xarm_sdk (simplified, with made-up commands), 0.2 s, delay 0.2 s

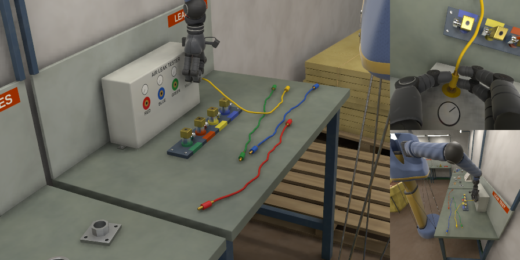R 754 -426 130, 6 -2 -100, 3 100 -2, 8, tips 0 -17 158, 15 14 159, -15 13 160. Base. Camera 141 1365 852, 30 -85 -44, -95 -30 -7
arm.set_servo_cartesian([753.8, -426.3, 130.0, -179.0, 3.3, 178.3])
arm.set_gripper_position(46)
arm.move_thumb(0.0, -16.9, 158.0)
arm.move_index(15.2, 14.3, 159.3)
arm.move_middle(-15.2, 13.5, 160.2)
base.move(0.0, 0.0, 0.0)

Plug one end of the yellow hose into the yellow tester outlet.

arm.set_servo_cartesian([758.6, -427.2, 130.6, -179.0, 3.3, 178.2])
arm.set_gripper_position(0)
arm.move_thumb(0.0, -5.2, 151.7)
arm.move_index(15.2, 5.3, 154.8)
arm.move_middle(-15.2, 2.8, 154.9)
base.move(0.0, 0.1, 0.0)
